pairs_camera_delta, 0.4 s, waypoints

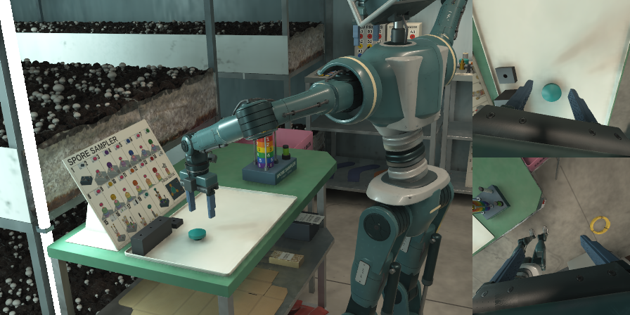R 472 -426 2115, 6 94 34, 72 -27 64, 110. L -101 154 1707, 7 93 36, 75 19 -64, 70. Base. Camera 1653, -6 -94 -34

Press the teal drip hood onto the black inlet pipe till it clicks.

R: position x=+0 y=+0 z=+0 | L: position x=-15 y=+28 z=-23 rotation rx=-0.8 ry=-0.3 rz=+1.2 grip=+1 | base forward=+0 left=+0 turn_left=+0.0
